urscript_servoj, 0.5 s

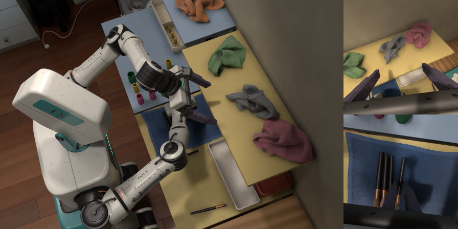R joints 88 -17 -107 55 98 -76 -18, 455 134 19, 0 0 -100, 100 -1 0, 19. L joints 120 6 -69 82 -99 99 -119, 503 -53 463, 62 -17 -77, -26 -96 0, 128. Torso joints 300. Base. Camera 267 -600 1515, 9 46 -88, 93 -35 -9
servoj([1.5389, -0.2888, -1.8669, 0.9611, 1.7136, -1.3211, -0.3196]) # right
rq_move(217) # right
servoj([2.0933, 0.1107, -1.2091, 1.4274, -1.7312, 1.7242, -2.0819]) # left
rq_move(0) # left
set_torso([0.300])
set_base([0.000, 0.000, 0.0000])

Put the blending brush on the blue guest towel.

servoj([1.6022, -0.2534, -1.8182, 1.0285, 1.7315, -1.3703, -0.1610]) # right
servoj([2.0929, 0.1103, -1.2094, 1.4260, -1.7314, 1.7238, -2.0828]) # left
set_base([0.000, 0.000, -0.0002])
